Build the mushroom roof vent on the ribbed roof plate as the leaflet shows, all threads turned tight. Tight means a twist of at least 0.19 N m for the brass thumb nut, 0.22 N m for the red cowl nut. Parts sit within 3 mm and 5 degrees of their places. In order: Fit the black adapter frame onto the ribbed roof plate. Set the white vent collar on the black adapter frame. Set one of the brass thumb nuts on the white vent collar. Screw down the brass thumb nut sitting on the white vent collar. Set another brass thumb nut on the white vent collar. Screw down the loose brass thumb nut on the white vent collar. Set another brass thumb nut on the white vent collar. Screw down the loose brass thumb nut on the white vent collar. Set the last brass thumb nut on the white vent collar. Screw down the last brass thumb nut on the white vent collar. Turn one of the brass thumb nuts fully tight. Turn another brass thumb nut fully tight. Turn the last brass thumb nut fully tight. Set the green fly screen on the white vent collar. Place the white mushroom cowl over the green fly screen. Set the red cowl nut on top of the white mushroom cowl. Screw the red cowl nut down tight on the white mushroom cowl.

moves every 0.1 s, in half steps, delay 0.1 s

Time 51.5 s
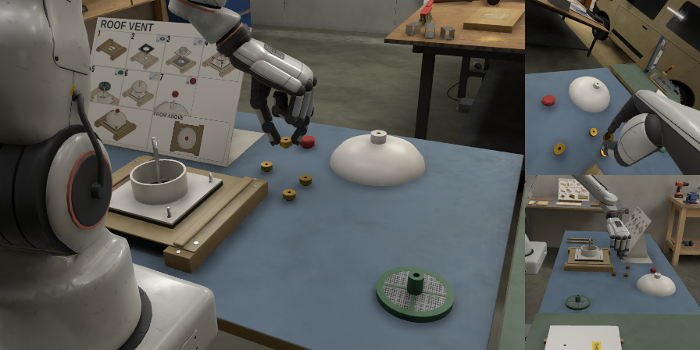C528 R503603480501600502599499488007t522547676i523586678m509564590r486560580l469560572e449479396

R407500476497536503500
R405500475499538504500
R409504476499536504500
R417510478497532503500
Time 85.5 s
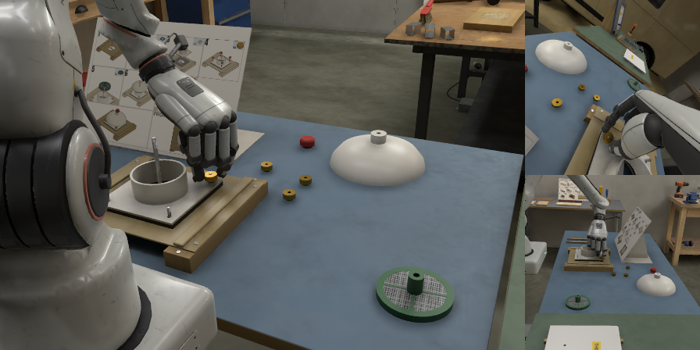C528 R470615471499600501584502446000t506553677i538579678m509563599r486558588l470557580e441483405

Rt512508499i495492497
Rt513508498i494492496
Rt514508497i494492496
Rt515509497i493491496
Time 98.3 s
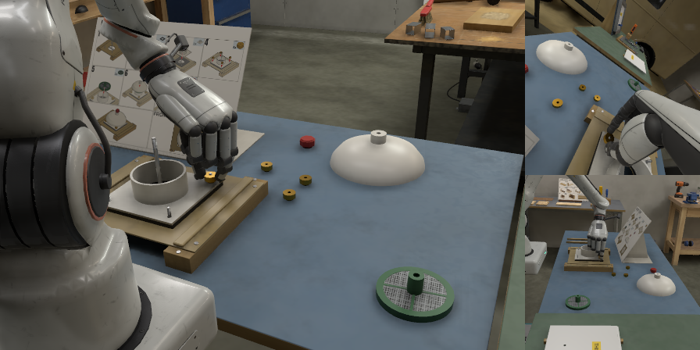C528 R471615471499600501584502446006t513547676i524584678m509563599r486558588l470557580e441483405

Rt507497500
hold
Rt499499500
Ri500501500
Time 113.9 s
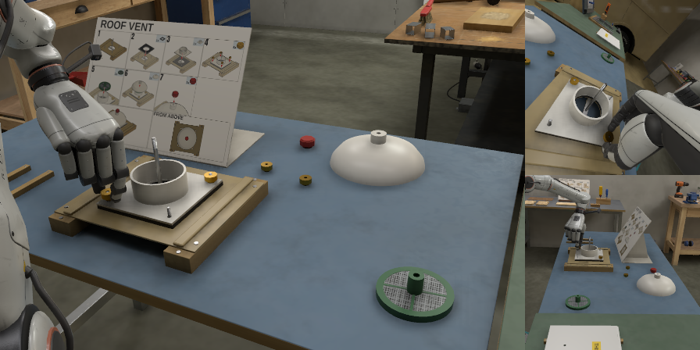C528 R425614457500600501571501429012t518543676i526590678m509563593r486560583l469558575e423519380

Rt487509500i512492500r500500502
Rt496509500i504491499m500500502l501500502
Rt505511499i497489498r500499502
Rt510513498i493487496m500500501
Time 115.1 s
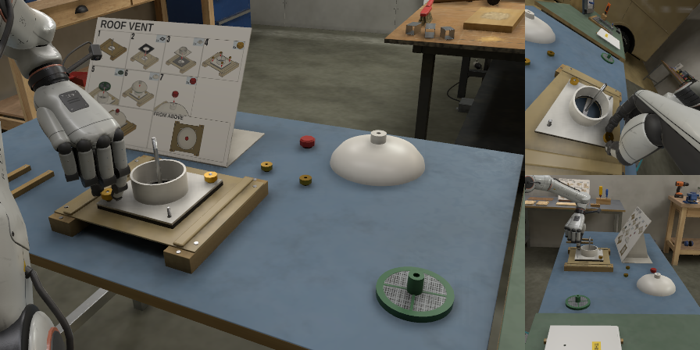C528 R425614457500600501571501429005t515548676i528585678m509563598r486559587l469558579e423519380

hold
Rt505500500i498500500
Rt503497499i499503499
Rt502496499i499504499
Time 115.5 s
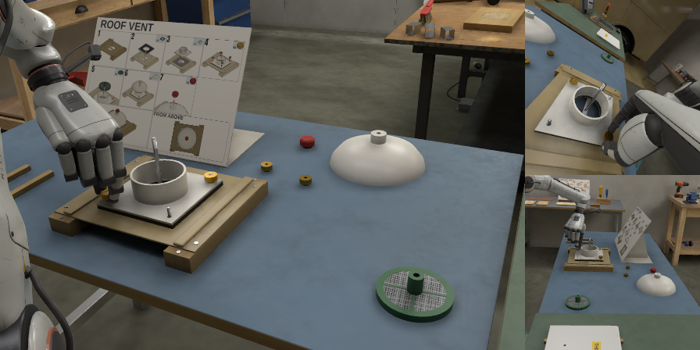C528 R425614457500600501571501429009t522545677i522588679m509563599r486559587l469558579e423519380

Rt498497499i502502499
Rt490500500i509500500r500500501
Rt483505500i514495500
Rt483509500i515492500
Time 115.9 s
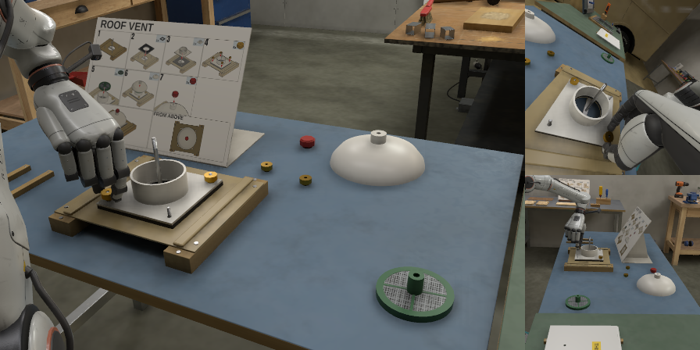C528 R425614457500600501571501429013t517543676i528590678m509563599r486559588l469558579e423519380

Rt491509500i508492500
Rt501511500i500490499
Rt509512499i494488497
Rt511512498i494487496
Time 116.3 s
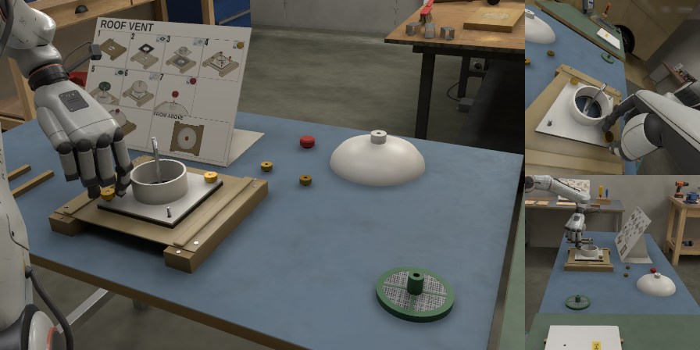C528 R425614457500600501571501429000t505553676i538580678m509563599r486559588l469558579e423519380

Rt512508499i495491497
Ri495491497
Rt513508498i494491496
Rt513509497i493491496
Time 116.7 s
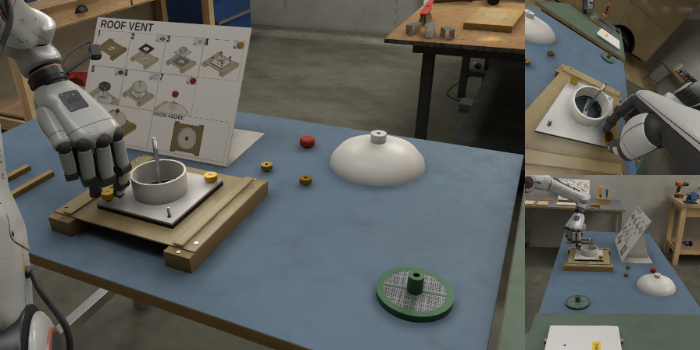C528 R425614457500600501571501429000t509552677i536581679m509563599r486559588l469558579e423519380

Rt513510496i493490495
Rt512511495i493489495
Rt511512495i494488495
Rt510513496i496487496
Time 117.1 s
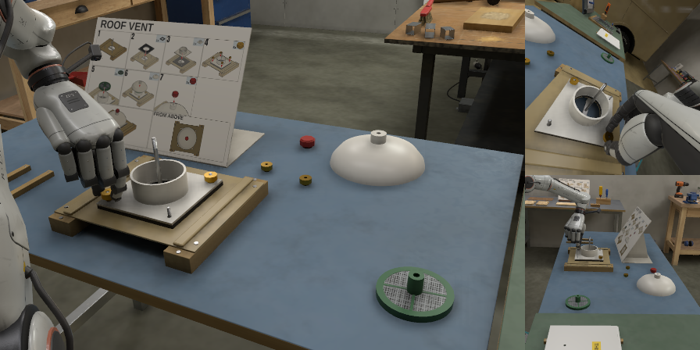C528 R425614457500600501571501429005t517548676i526585678m509563599r486559588l469558579e423519380

Rt509514496
Rt503498500i499502500
Rt501495500i499505500
Rt499495500i500504500
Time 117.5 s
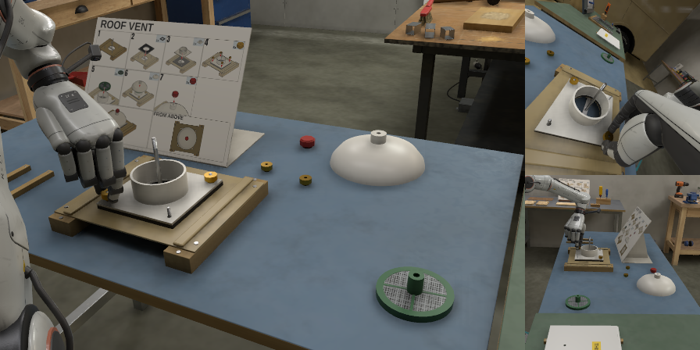C528 R425614457500600501571501429008t523546676i522587678m509563599r486559588l469558579e423519380

Rt493498500i506502500
Rt486503500i513498500
Rt483508500i516493500
Rt488509499i512492499
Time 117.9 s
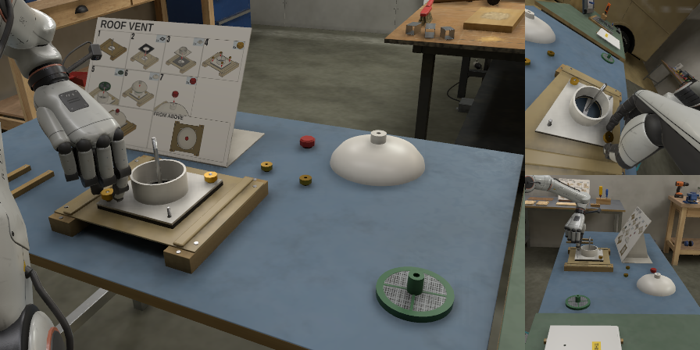C528 R425614457500600501571501429011t512544676i532589678m509563599r486559588l469558579e423519380

Rt497510499i503491499
Rt506511499i496489498
Rt510513499i493487497
Rt511508499i494491497
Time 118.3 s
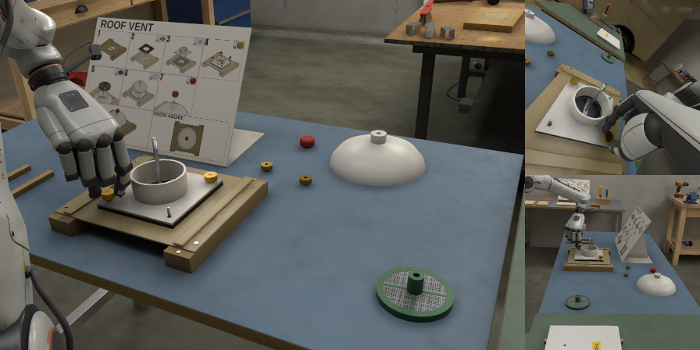C528 R425614457500600501571501429000t506554676i538579678m509563599r486559588l469558579e423519380

Rt511507499
Rt512507498i495491496
Rt513508498i495491496
Rt514509497i494491496
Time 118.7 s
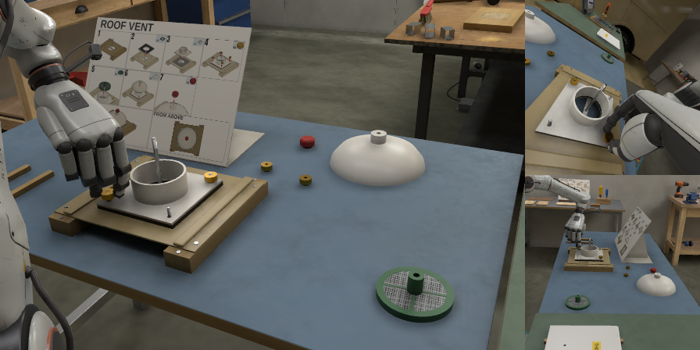C528 R425614457500600501571501429000t509551676i534582679m509563599r486559588l469558579e423519380

Rt514510496i493490495
Rt514511496i493489495
Rt513513495i494487495
Rt511514496
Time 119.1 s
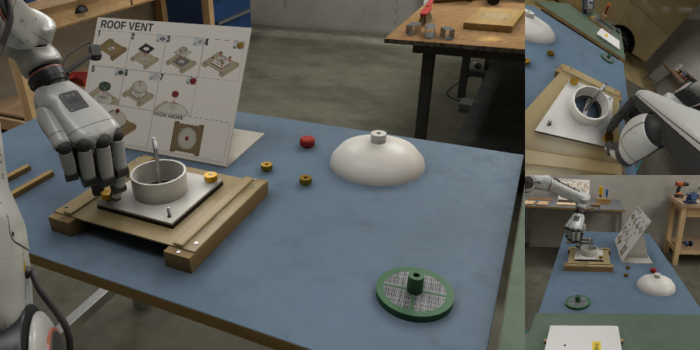C528 R425614457500600501571501429007t517547676i525586678m509563599r486559588l469558579e423519380

Rt504499500i498500500
R502498501500500500500t501496500i500503500
Rt500495500i500504500
Rt496497500i504502500
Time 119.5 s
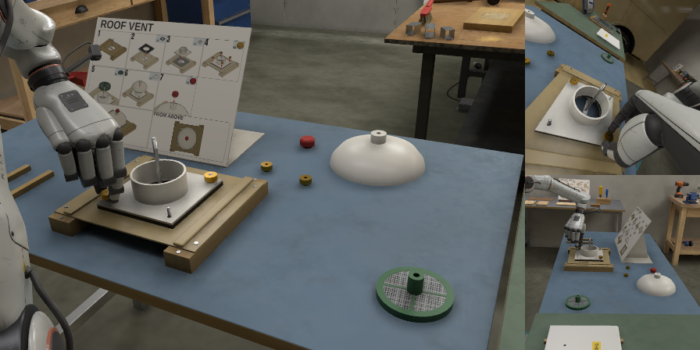C528 R425614457500600501571501429010t523544676i522589678m509563599r486559588l469558579e423519381

Rt488501500i510499500
R501498496t483506500i515495500
Rt484509499i514492499
Rt493509499i507492499
